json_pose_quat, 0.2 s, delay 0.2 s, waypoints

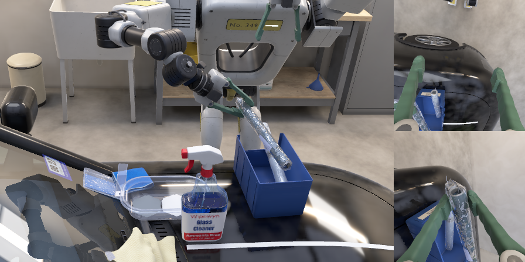R 616 -120 185, -14 83 -54, -3 55 84, 28. L 354 34 312, 0 0 -100, 0 100 0, 124. Camera 1847 -441 882, -84 12 -53, 11 99 6
{"right": {"position": [0.616, -0.120, 0.185], "rotation": [0.054, 0.045, -0.878, -0.474], "gripper": 0.028}, "left": {"position": [0.354, 0.034, 0.312], "rotation": [0.000, 0.000, -1.000, 0.000], "gripper": 0.124}}

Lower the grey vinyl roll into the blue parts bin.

{"right": {"position": [0.610, -0.102, 0.182], "rotation": [0.070, 0.019, -0.866, -0.495], "gripper": 0.000}, "left": {"position": [0.353, 0.034, 0.312]}}
